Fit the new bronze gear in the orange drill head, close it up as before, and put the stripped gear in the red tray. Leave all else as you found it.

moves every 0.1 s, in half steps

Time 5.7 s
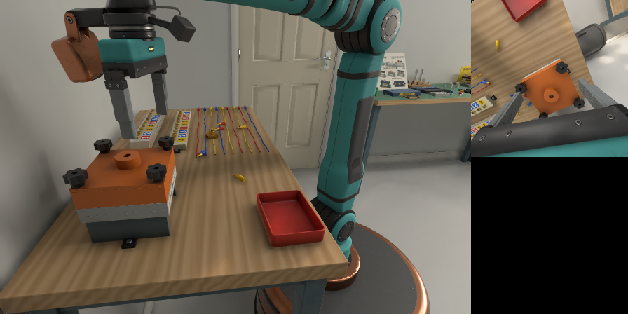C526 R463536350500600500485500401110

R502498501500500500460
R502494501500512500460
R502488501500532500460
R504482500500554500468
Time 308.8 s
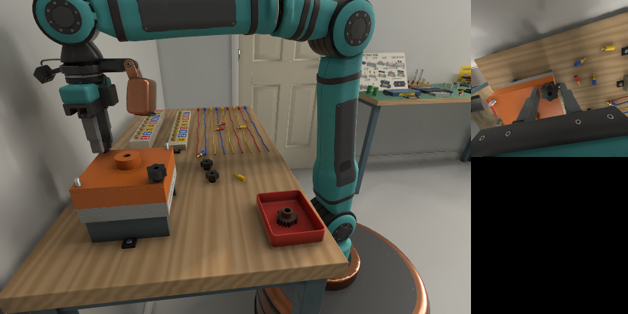C526 R431554368500600500495500600032

R502496504500630500500
R502496501500648500500
R502496501500654500500
R503496502500656500500
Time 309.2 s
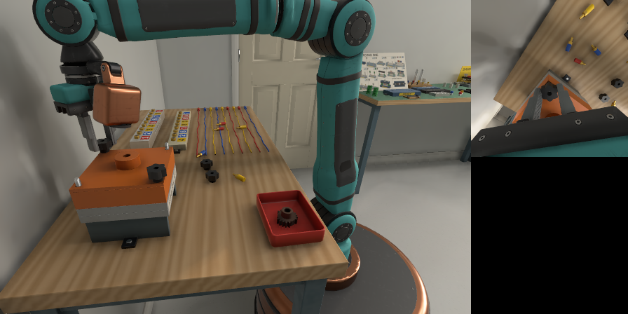C526 R431554368500600500561500579030

R503496502500656500500
R503496502500656500500
R503496502500654500500
R503496502500648500500
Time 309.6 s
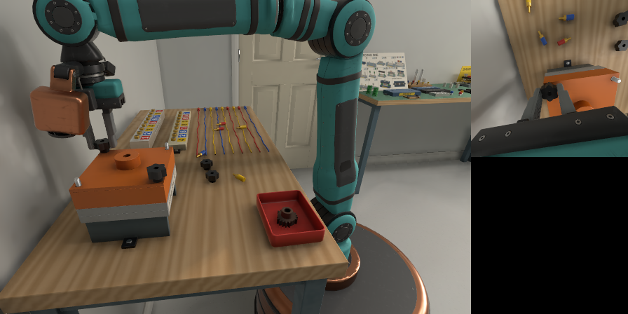C526 R431554368500600500600500510030

R503496502500610500500
R503496502500566500500
hold
hold
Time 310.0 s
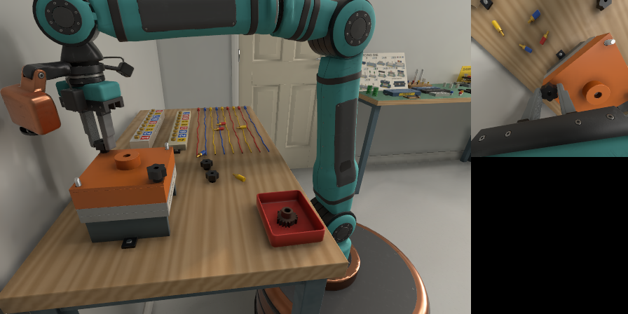C526 R431554368500600500593500463030

hold
hold
R503496502500454500510
R503496502500408500500
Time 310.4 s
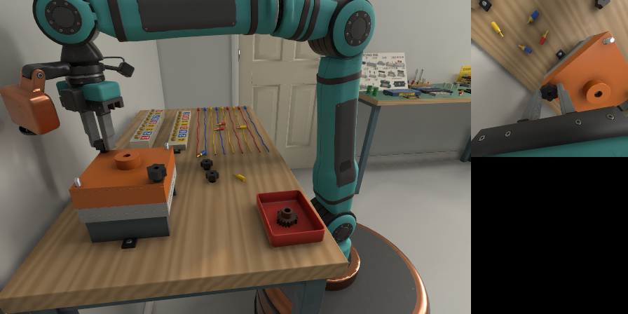C526 R431554368500600500593500462030

R503496502500368500500
R501498503500352500500
R501498503500346500500
R501498503500346500500
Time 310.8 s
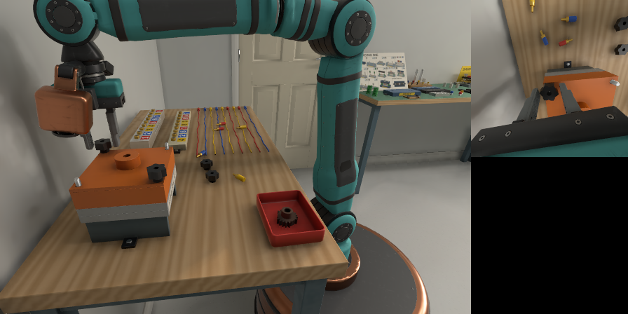C526 R431554368500600500594500534040

R502496501500344500500
R502496501500346500500
R502496501500344500500
R502498501500352500500
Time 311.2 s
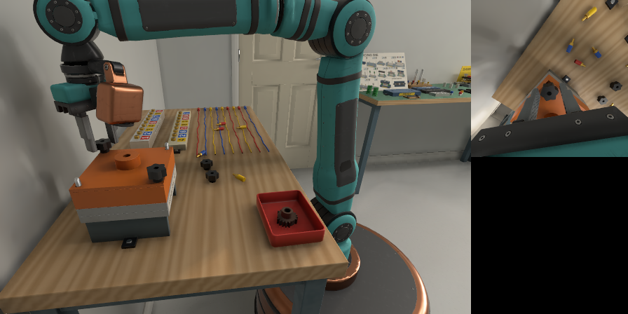C526 R431554368500600500539500592040

R502498501500390500500
R503498502500434500500
hold
R503496502
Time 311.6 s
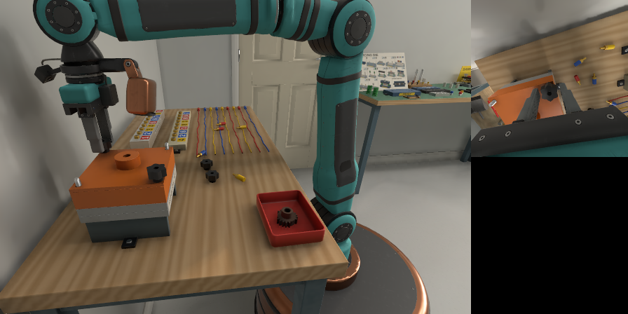C526 R431554368500600500494500600040

hold
hold
R502498501500546500460
R502498501500592500500
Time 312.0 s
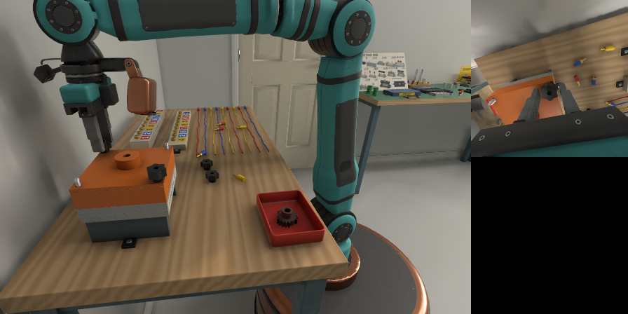C526 R431554368500600500494500600031

R502498501500632500500
R502498501500648500500
R502498501500652500500
R502498501500654500500
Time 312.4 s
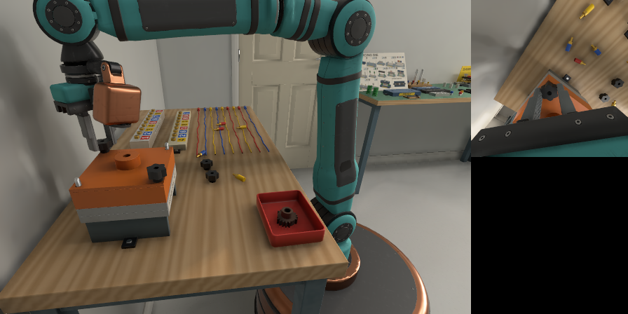C526 R431554368500600500561500579030

R502498501500656500500
R502498501500656500500
R502498501500656500500
R502498501500648500500
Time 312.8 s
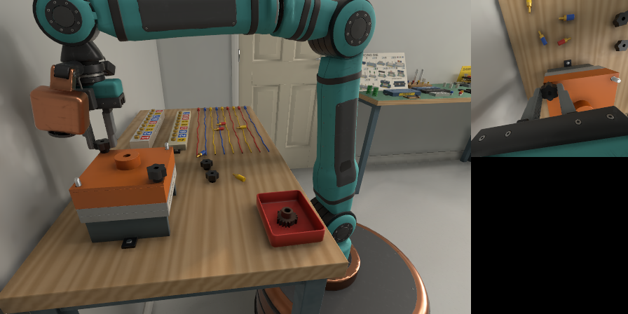C526 R431554368500600500600500510030

R502498501500610500500
R502498501500566500500
hold
hold
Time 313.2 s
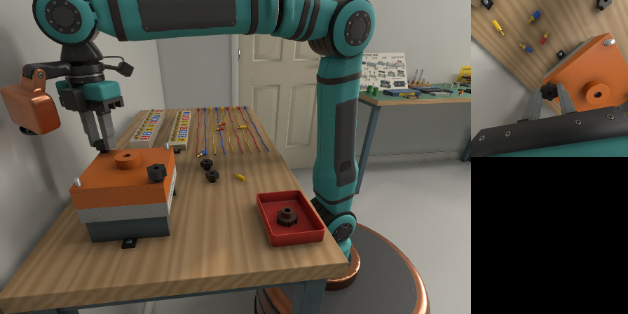C526 R431554368500600500593500463030

hold
hold
R502498501500454500510
R502498501500410500500
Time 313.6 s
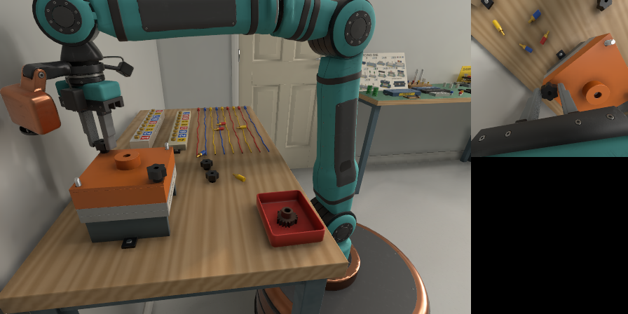C526 R431554368500600500595500470040

R503498502500370500500
R503498502500352500500
R503496502500346500500
R501496503500344500500
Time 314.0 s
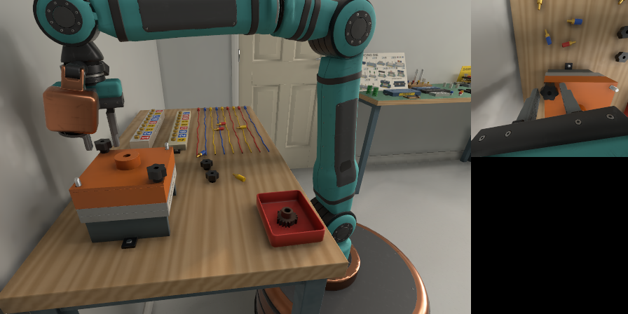C526 R431554368500600500590500544040

R501496503501344498500
R501498503501346498500
R503498502501346498500
R503498502500352500500
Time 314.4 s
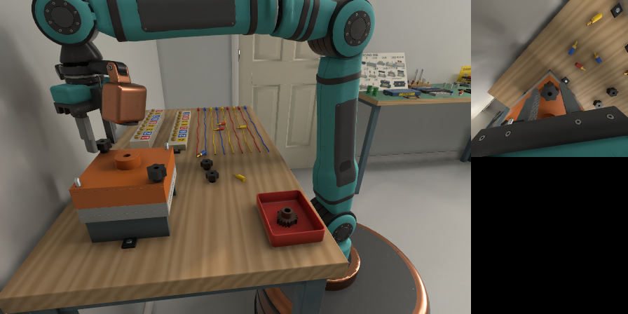C526 R431554368500600500530500595040

R503496502500390500500
R502496501500434500500
hold
hold
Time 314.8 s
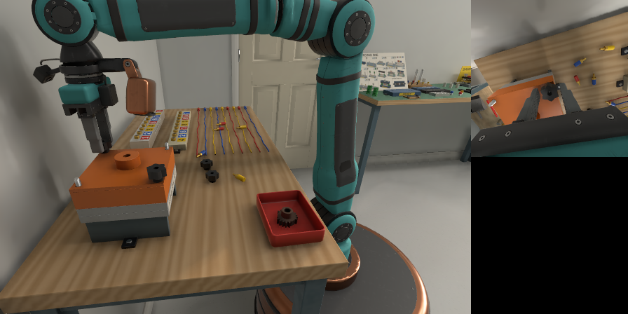C526 R431554368500600500492500600040

hold
hold
R503498502500546500460
R503498502500590500500
R503498502500632500500
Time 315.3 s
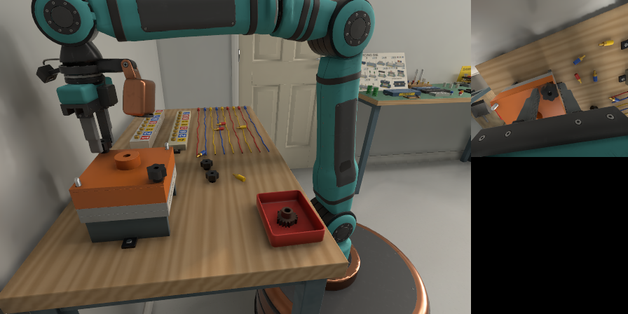C526 R431554368500600500508500600040

R503498502499648502500
R503498502499652502500
R503498502499654502500
R503498502499654502500
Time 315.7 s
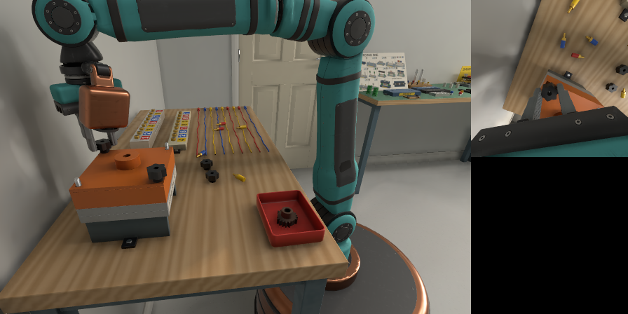C526 R431554368500600500576500565030

R503498502499656502500
R503498502499656502500
R503498502499648502500
R503498502499610502500
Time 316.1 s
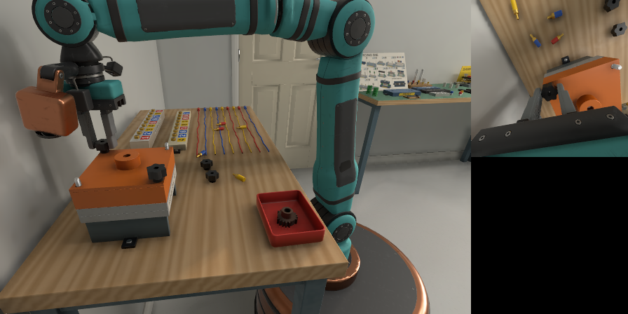C526 R431554368500600500599500490030

R503498502499566502500
hold
hold
hold
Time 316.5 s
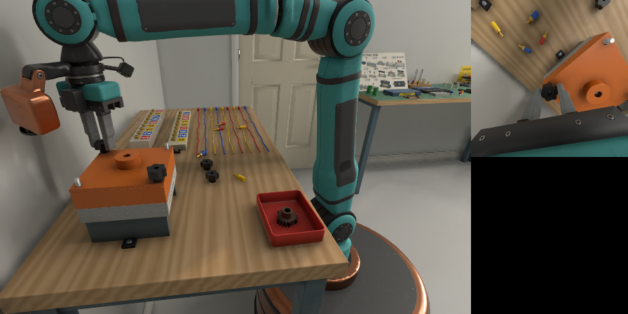C526 R431554368500600500593500462030

hold
R502498501500500500500
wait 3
R503498502500454500510
R503498502500408500500
